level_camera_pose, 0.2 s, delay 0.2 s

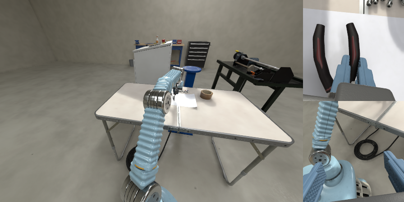R 312 206 72, -56 55 62, 79 11 61, 94. L 201 395 746, 16 87 47, 94 0 -33, 15. Camera 1172, 0 54 84, 100 0 0
R578551268444555562579511561094 L550599436516587547594500467015

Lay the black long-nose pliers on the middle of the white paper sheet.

L563610444519587546592501461000
